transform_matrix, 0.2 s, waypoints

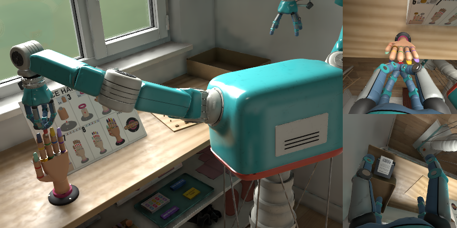R 437 -324 328, 0 0 -100, 0 100 0, 126, tips 0 -73 123, 72 0 123, 0 72 123, -72 0 123. L 134 729 275, -3 2 -100, 93 -36 -4, 0, tips 0 6 121, 6 0 122, 0 -6 122, -7 0 121. Base. Camera -936 692 797, 84 -28 -46, -35 -93 -7
right matrix: -1.000 0.000 -0.001 0.437 0.000 1.000 0.000 -0.324 0.001 0.000 -1.000 0.328; gripper: 0.126; thumb: 0.000 -0.073 0.123; index: 0.072 0.000 0.123; middle: 0.000 0.072 0.123; ring: -0.072 0.000 0.123
left matrix: 0.358 0.933 -0.033 0.134 0.934 -0.358 0.016 0.729 0.003 -0.037 -0.999 0.275; gripper: 0.000; thumb: 0.000 0.006 0.121; index: 0.006 0.000 0.122; middle: 0.000 -0.006 0.122; ring: -0.007 0.000 0.121
base: 0.000 0.000 0.000

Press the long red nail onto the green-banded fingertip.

left matrix: 0.362 0.932 -0.034 0.135 0.932 -0.361 0.016 0.729 0.002 -0.037 -0.999 0.273; thumb: 0.000 -0.022 0.096; index: -0.033 -0.001 0.077; middle: 0.000 0.034 0.075; ring: 0.032 -0.001 0.074
